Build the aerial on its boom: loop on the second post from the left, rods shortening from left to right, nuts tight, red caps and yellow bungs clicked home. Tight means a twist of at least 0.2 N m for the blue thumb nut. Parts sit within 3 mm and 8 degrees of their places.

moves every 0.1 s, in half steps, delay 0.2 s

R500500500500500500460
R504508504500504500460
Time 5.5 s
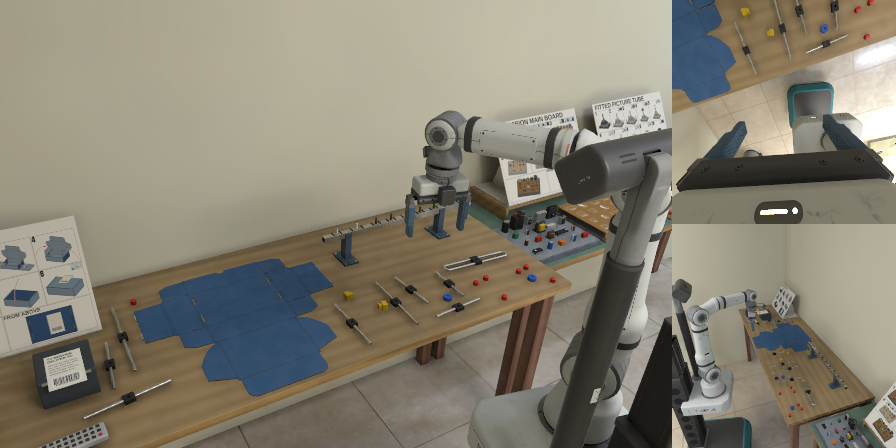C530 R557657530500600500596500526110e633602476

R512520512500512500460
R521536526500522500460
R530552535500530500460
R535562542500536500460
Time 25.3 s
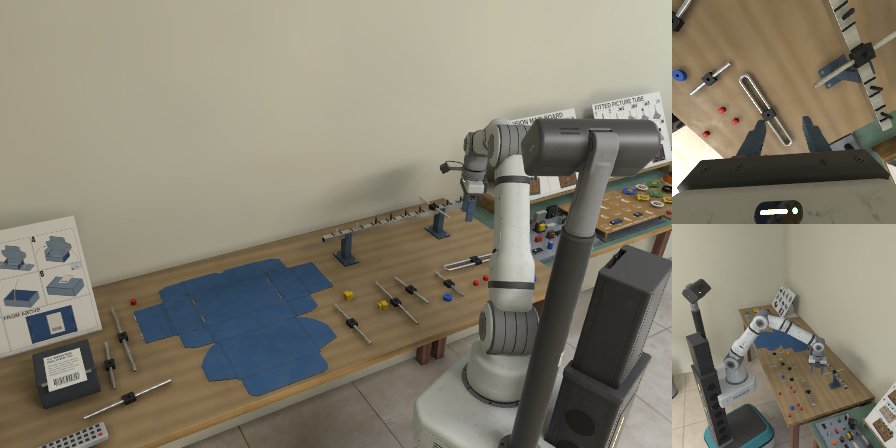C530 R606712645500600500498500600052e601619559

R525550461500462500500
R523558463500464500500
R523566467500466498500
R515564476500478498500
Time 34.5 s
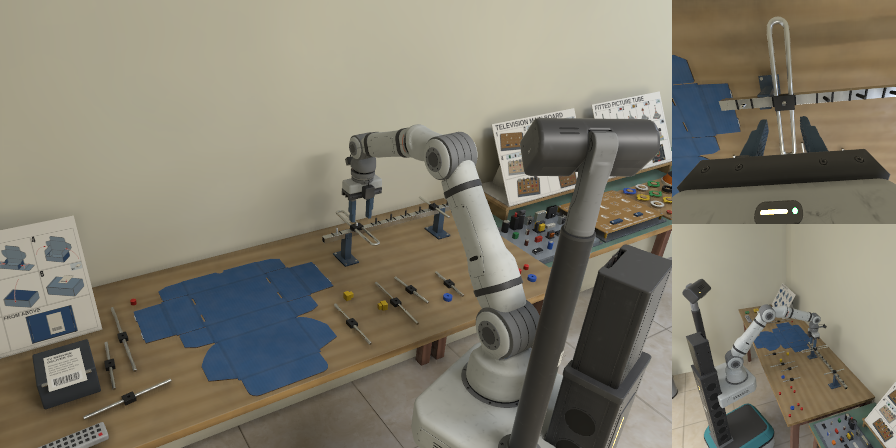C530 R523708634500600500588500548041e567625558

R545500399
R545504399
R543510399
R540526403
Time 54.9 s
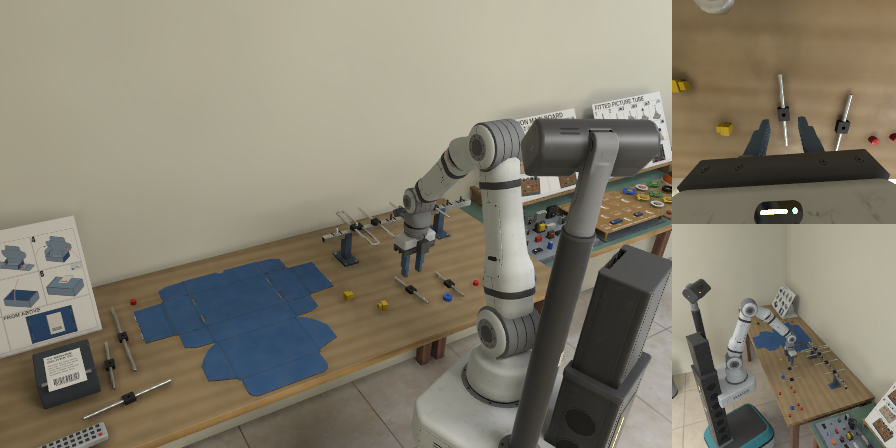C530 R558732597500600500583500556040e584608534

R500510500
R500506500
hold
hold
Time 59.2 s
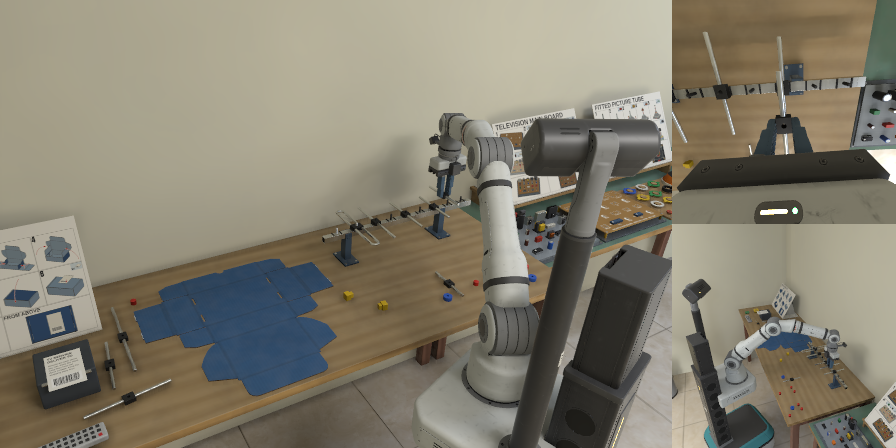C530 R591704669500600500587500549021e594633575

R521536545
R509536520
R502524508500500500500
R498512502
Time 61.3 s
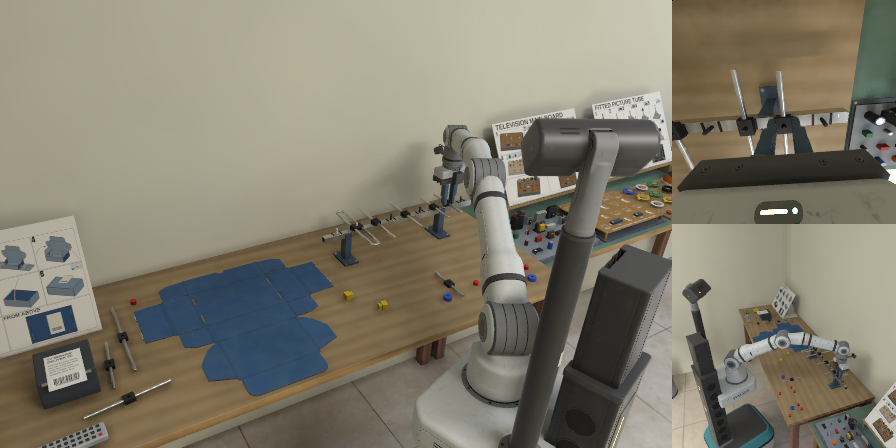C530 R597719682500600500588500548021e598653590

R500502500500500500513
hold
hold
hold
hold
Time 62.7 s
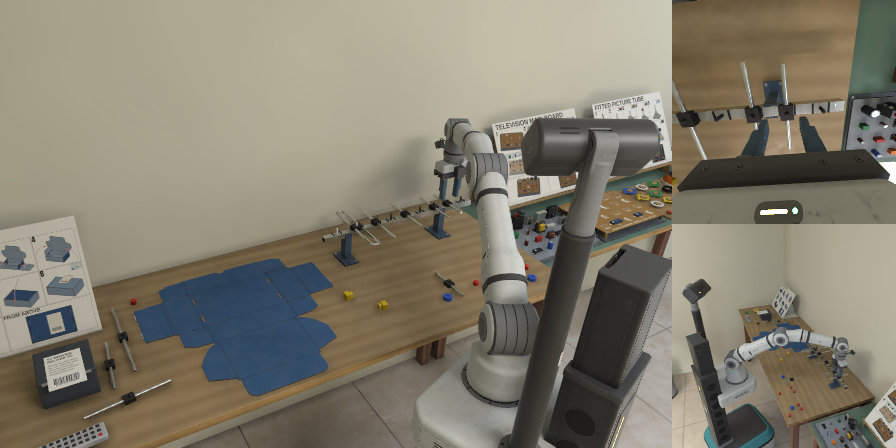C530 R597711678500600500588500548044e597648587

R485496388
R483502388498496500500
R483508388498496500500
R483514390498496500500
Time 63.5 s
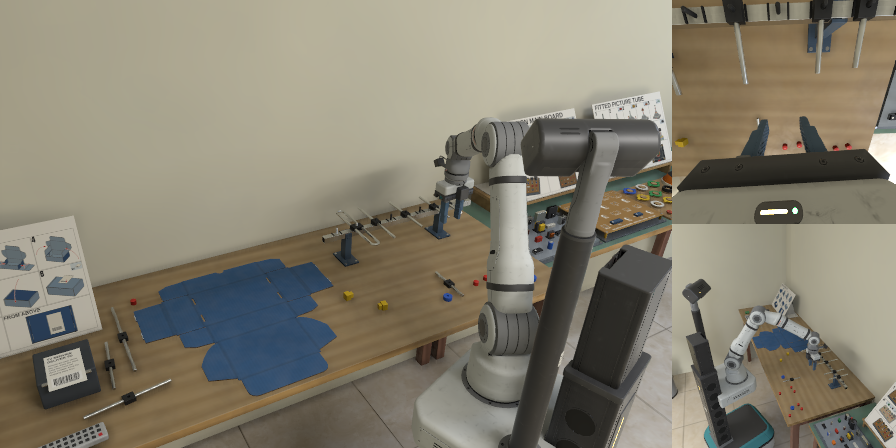C530 R590711635500600501585499553044e595615552

R485536396498496500500
R485534394
R485534394498496500500
R487536396
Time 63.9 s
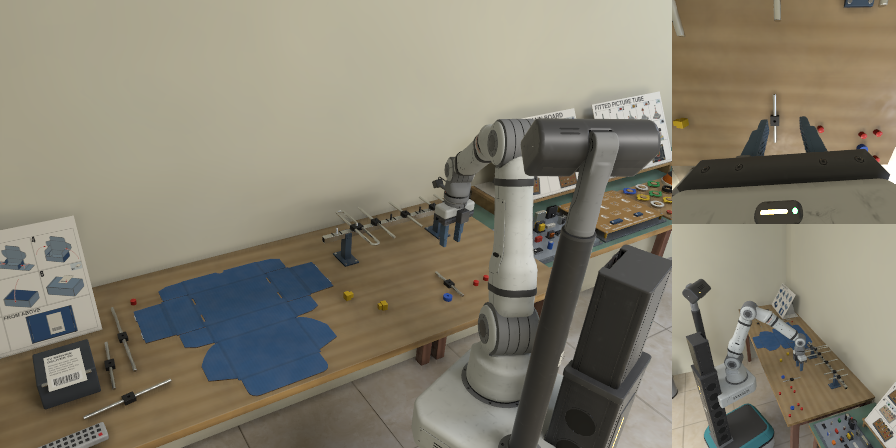C530 R587718614500600500583500555044e595609538

R486546406500496500500
R488554420
R493554448
R497548474
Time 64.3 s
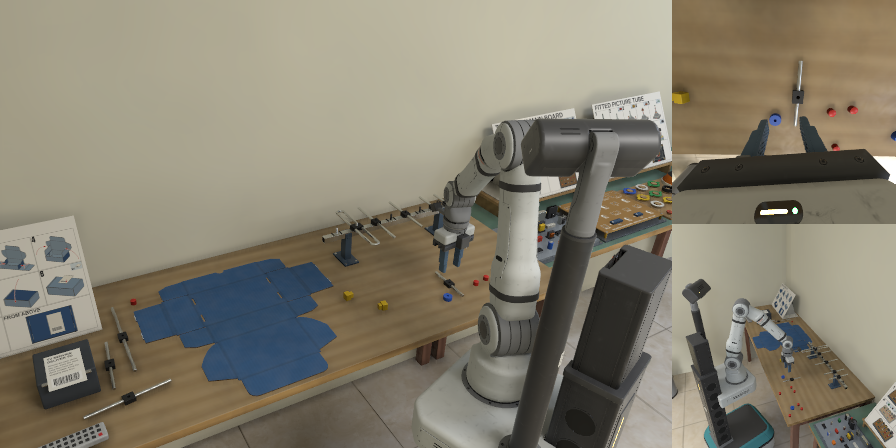C530 R584727593500600501582499557044e594605526

R498534492
R500522498
R500510500
hold
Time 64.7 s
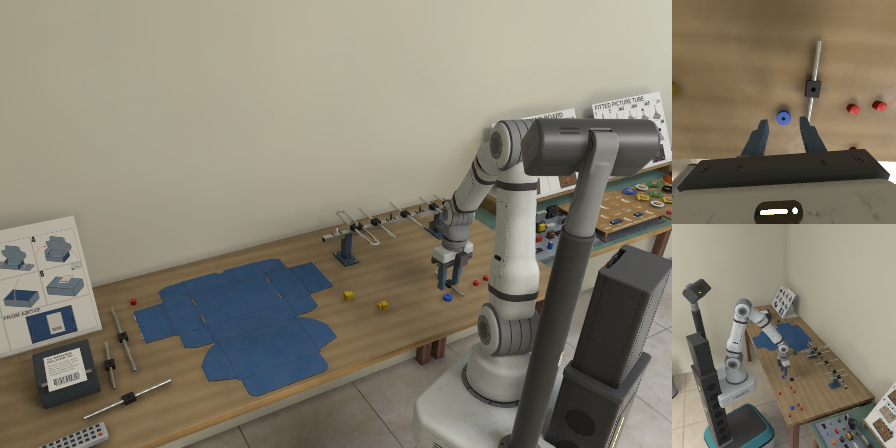C530 R583736588500600500582500557044e593606528

R500502500
hold
hold
hold
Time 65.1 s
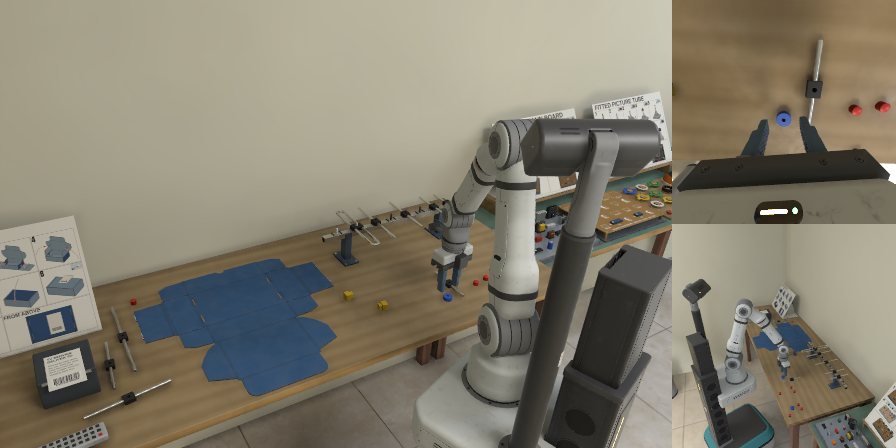C530 R583737588500600500582500557044e593606530

R502514496
R504532492
R504540492
R502536496
R500520500
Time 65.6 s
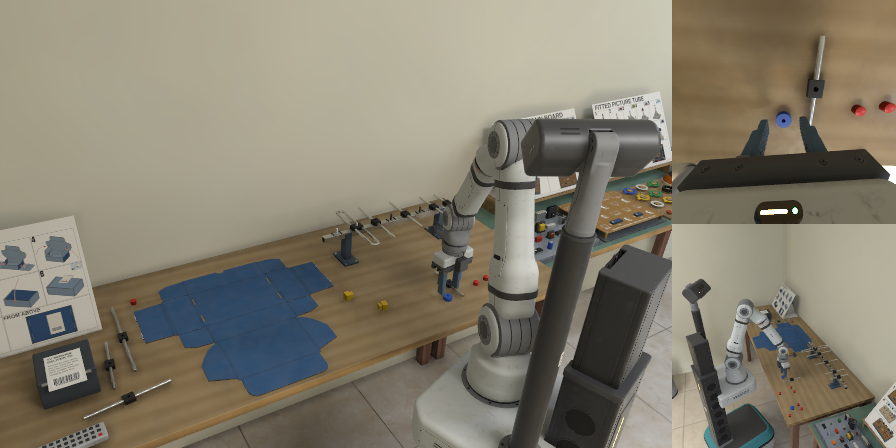C530 R584740587500600500582500557044e593607532

R500508500
hold
R500500498500498500470
R500500500
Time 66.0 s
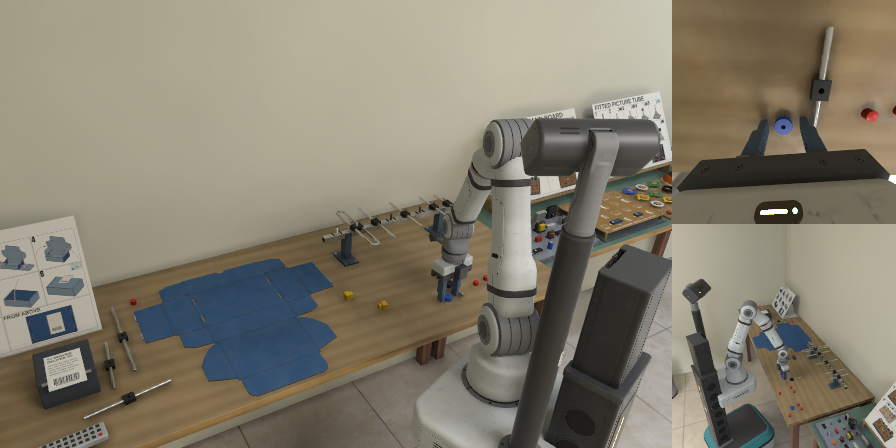C530 R584745587500600500582500557044e592608537

hold
hold
hold
hold
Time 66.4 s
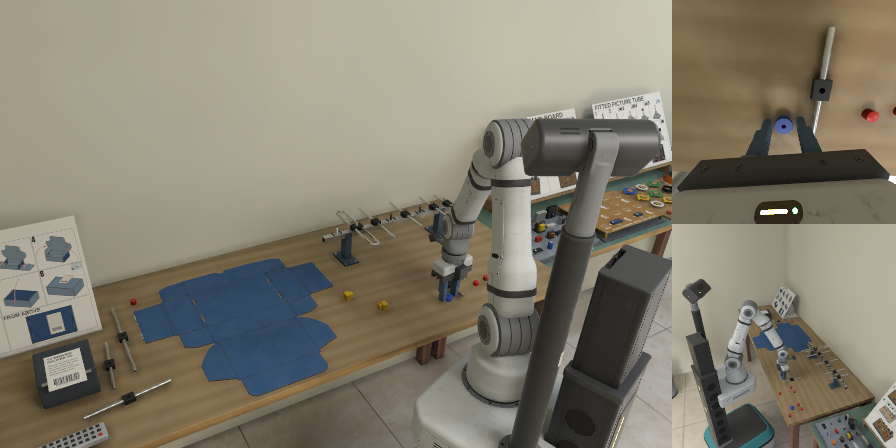C530 R584745587500600500581500558031e592608537

hold
hold
R500478500
R496454504
R484428516500498500500
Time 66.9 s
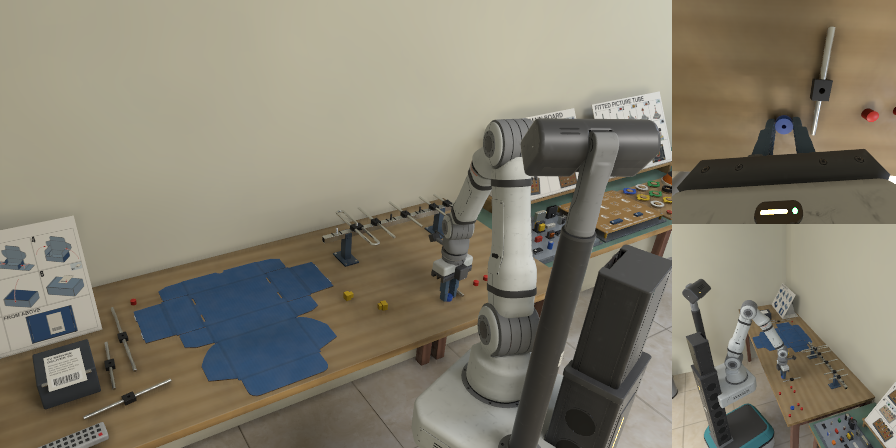C530 R584745587500600500581500558025e592608537

R467418529
R449420543498494500500
R435428554500492500500
R428436562500490500500
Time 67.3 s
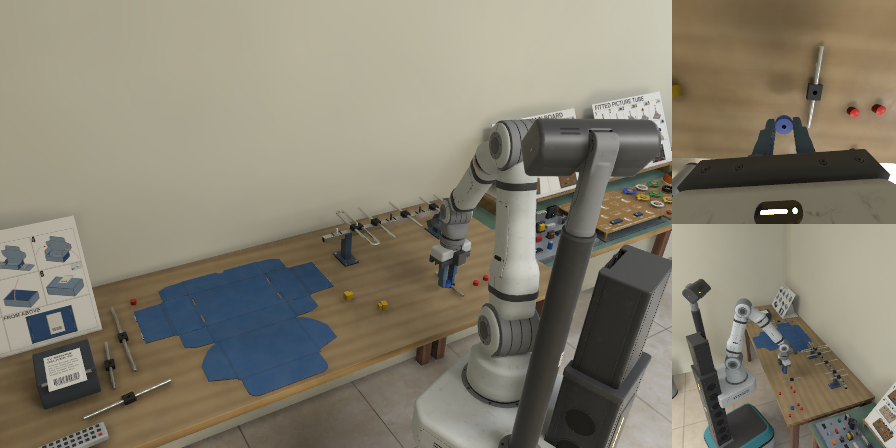C530 R581732590500600500581500559025e593605527

R426440564500492502500
R424442564500492502500
R422446564500490502500
R420452566500490500500
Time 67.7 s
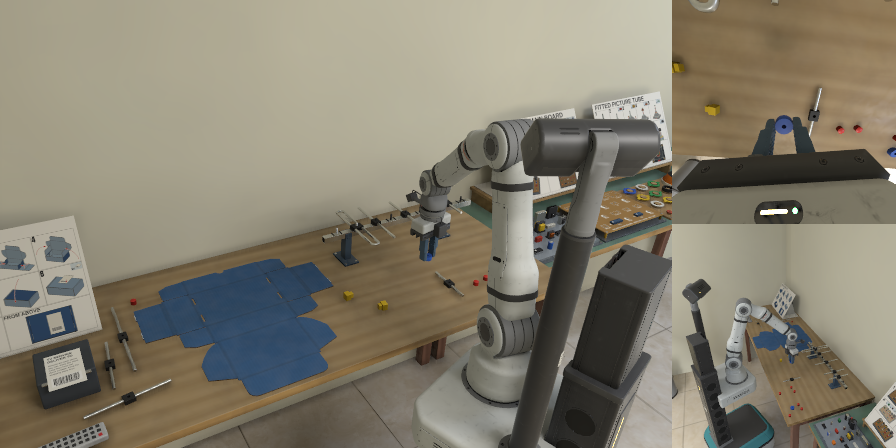C530 R567718602501600500577500563025e590606529

R418460570500490500500
R416468572500490500500
R416476572500490502500
R414480572500490502500
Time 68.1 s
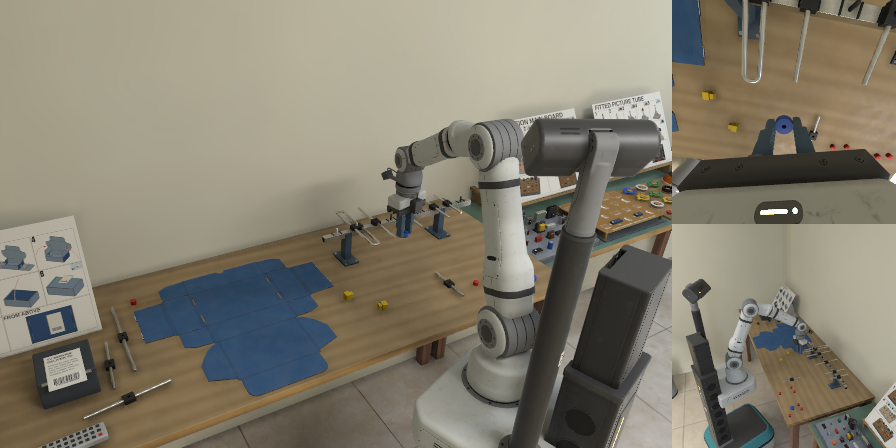C530 R551708615501600500573500568025e583610538

R414484574502490502500
R414494572502490500500
R422506566502490500500
R445528547
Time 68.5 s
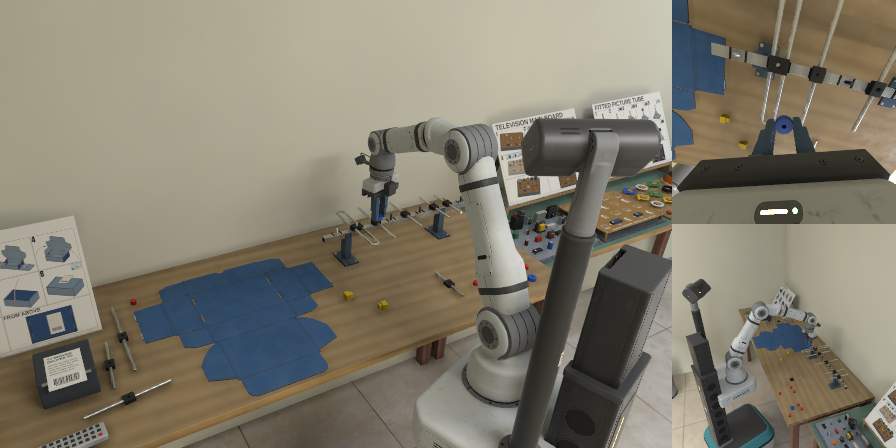C530 R533703630500600499568500573025e573618551

R469542527500496502500
R490538510
R498524504
R500514498
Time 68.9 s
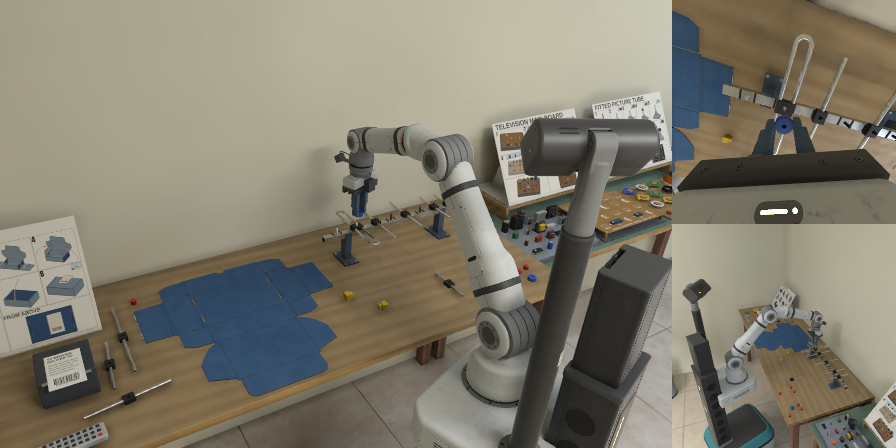C530 R521708640501600500564500577025e565628561

R500506498
R500504500
hold
hold
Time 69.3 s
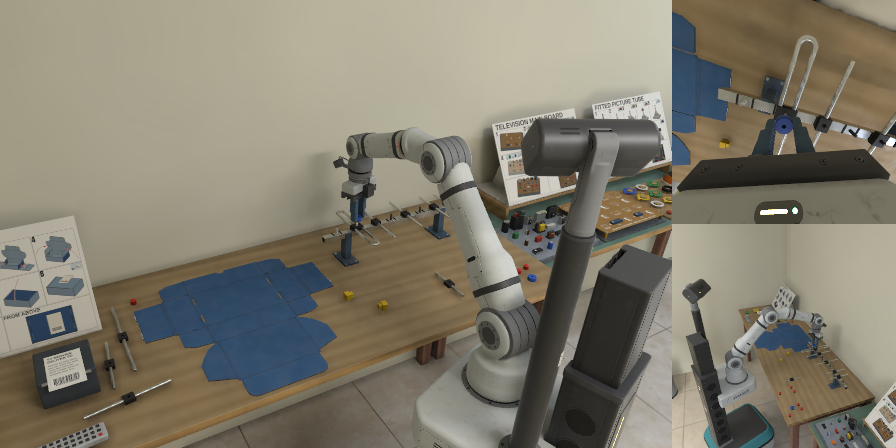C530 R521711640500600500564500577025e564629562

hold
R500504502
R500510506
R500512506
R500510502
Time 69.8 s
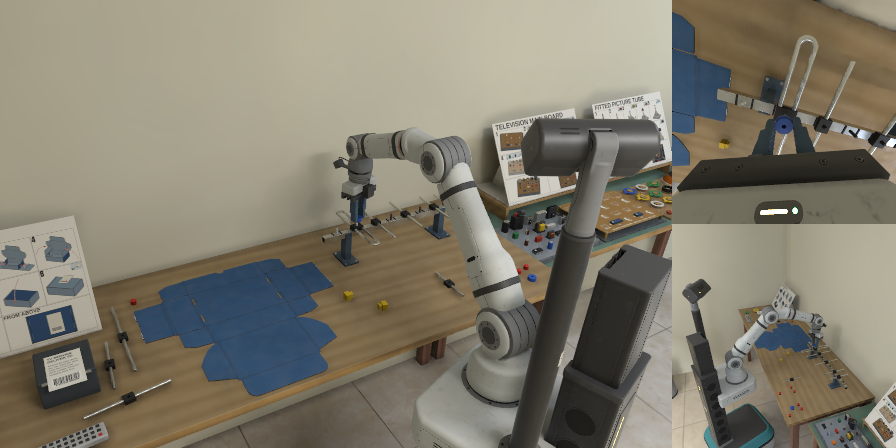C530 R521712641500600500564500577025e564629562

R500508498
R500508498
R500508500
R500510500
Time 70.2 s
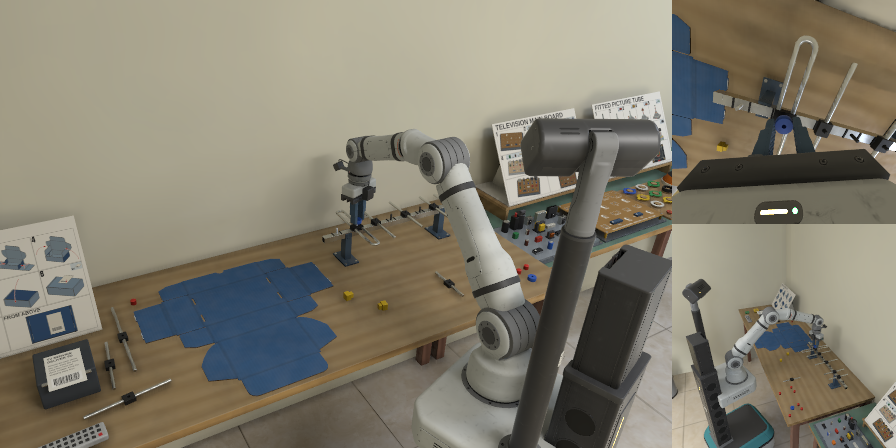C530 R521714641500600500564500577025e564630563

hold
hold
R502502500500546500500
R502502500500592500500
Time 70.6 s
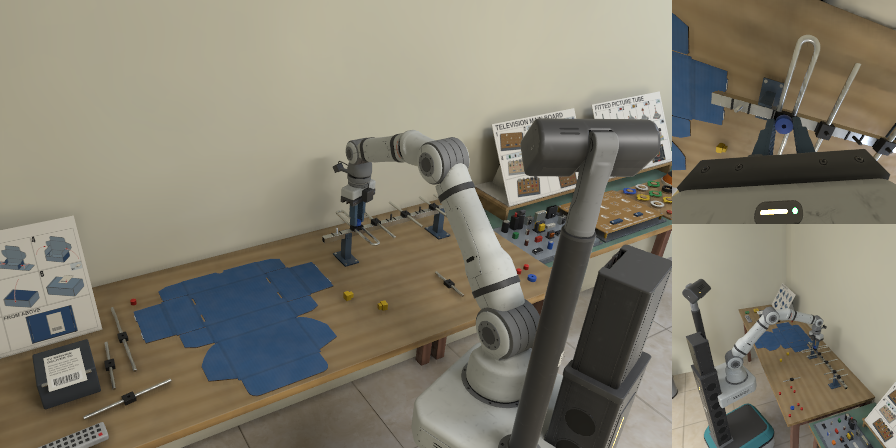C530 R520715641500600500564500577025e564630563

R502502500500614500500
R502502500500616498500
R500502500498618500500
R500502500498618500500
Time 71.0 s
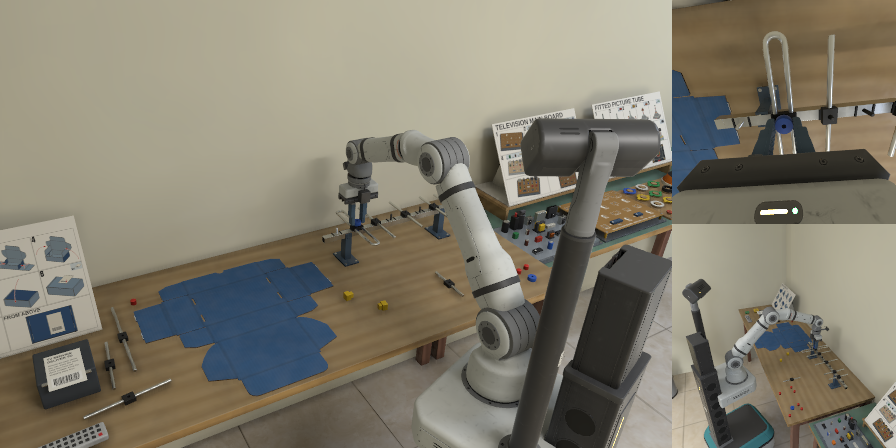C530 R520716641500600500593500537025e564630563

R500500500500618500500
R500500500500618500500
R500500500500618500500
R500500500500616500500
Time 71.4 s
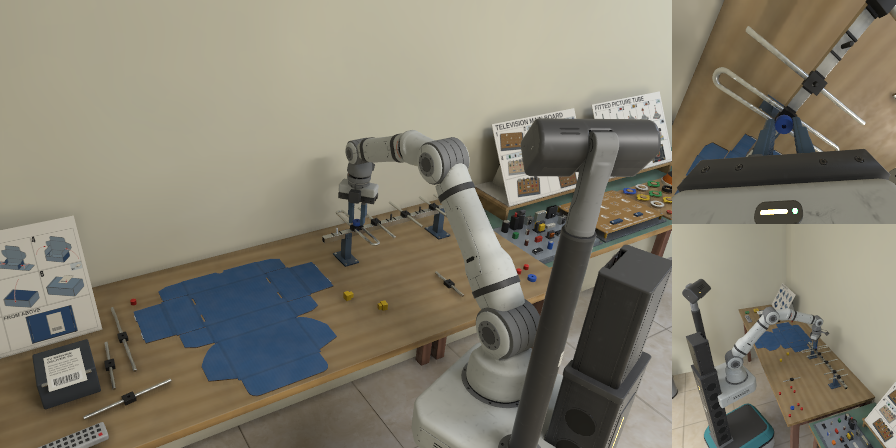C530 R520716641500600500590500457025e564630563

R500500500500616500500
R500500500498616500500
R500500500498618500500
R500500500498618500500
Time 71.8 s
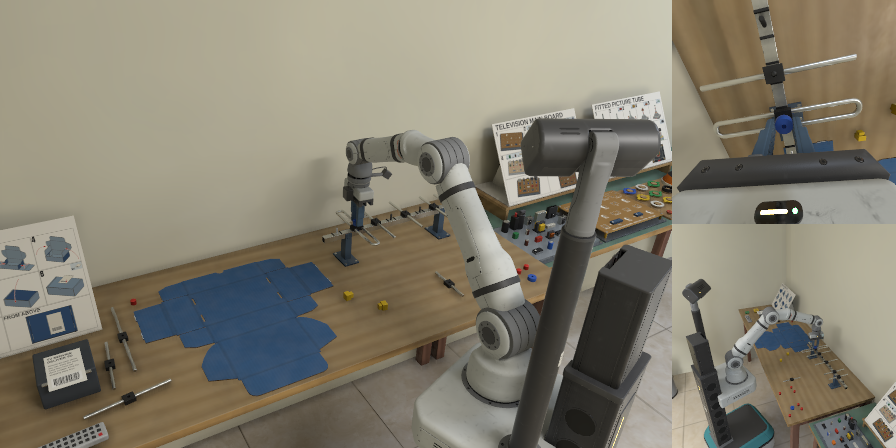C530 R520716641500600501529501404024e564630563

R500500502500616498500
R500500502498608500500
R500500502500572500500
hold
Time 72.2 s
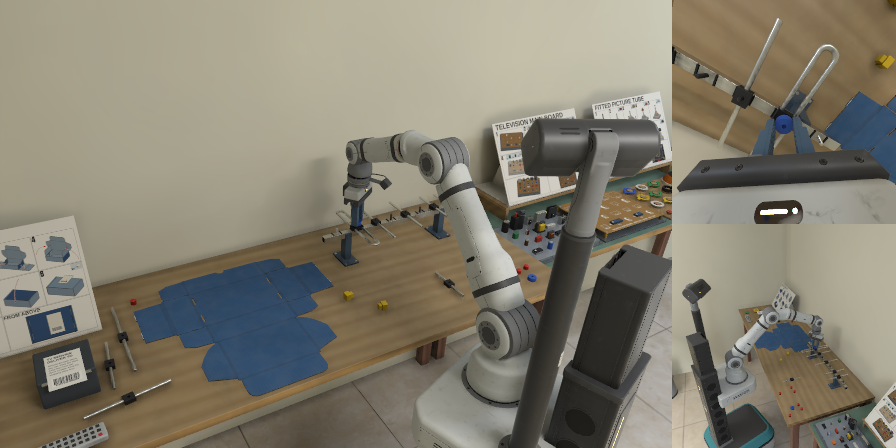C530 R520716641500600500449500414024e564630563

hold
hold
R500500502500500500510
hold
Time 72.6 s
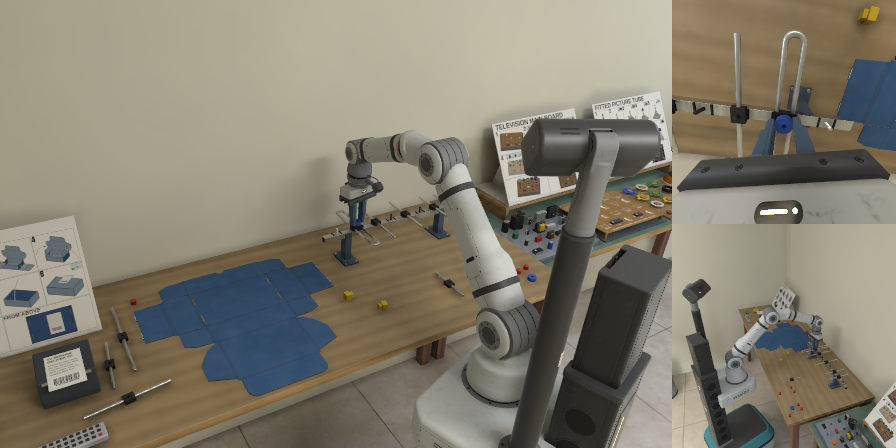C530 R520716641500600500425500434024e564631563

hold
hold
R500498500500474500500
R500498500500430500500
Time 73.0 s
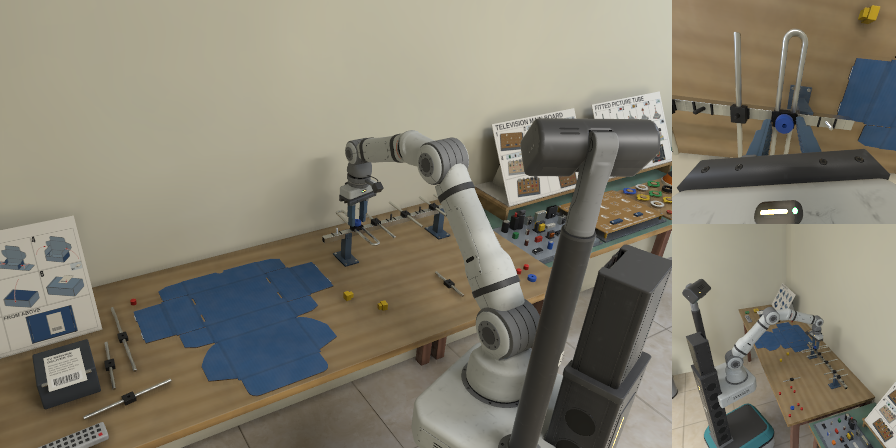C530 R520716641500600500425500434034e564631564

R500500498500396500500
R500500498500384502500
R500500500500382502500
R500498500500382500500
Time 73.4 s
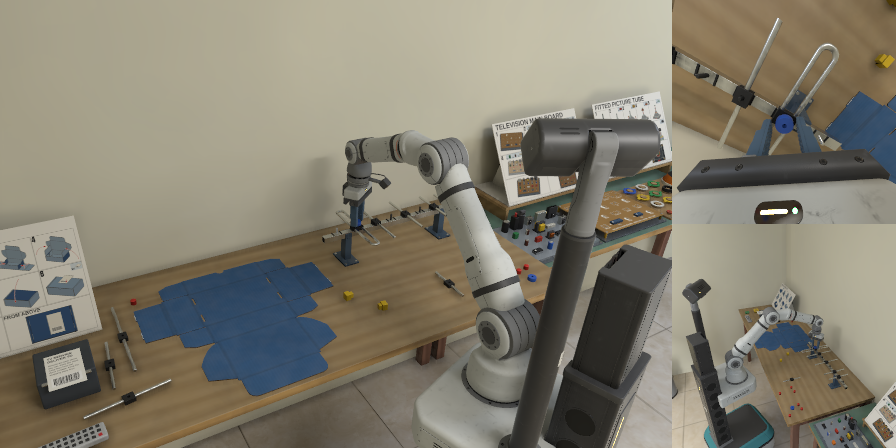C530 R520716641501600500467500405034e564631563

R500500500502382500500
R500500500500382500500
R502500500500382500500
R500500500500382500500
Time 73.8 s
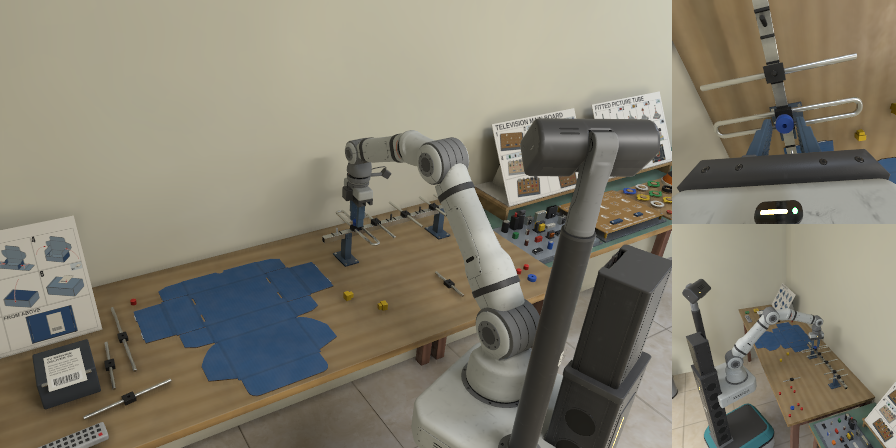C530 R520716641500600500548500412034e564631563

R500498498500384500500
R500498500500384500500
R500500500500382500500
R500500500500382500500
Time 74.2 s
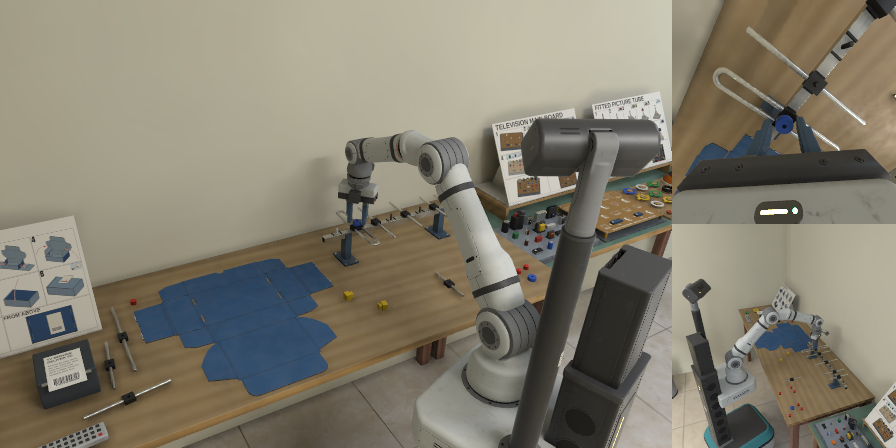C530 R520715641500600500597500476034e564631563

R502500498500382500500
R502500500500382500500
R500500500500382500500
R500500500500382500500
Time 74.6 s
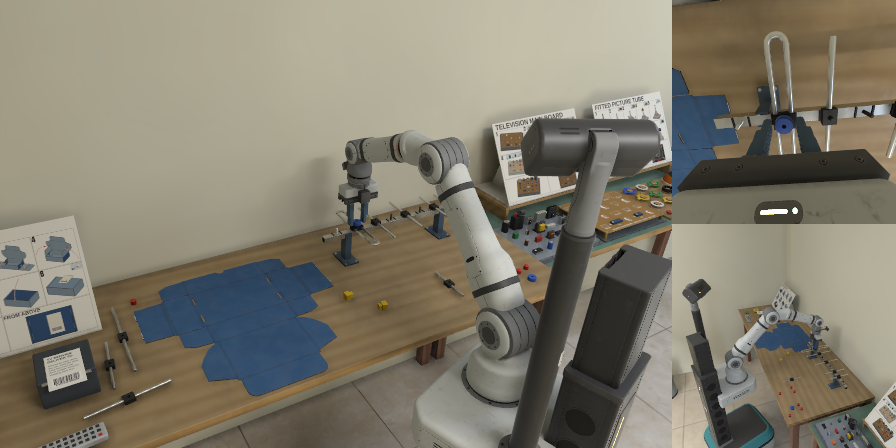C530 R520716641500600500583500556034e564630563

R500498498500382500500
R500498500500382500500
R500500500500382500500
R500500500500382500500
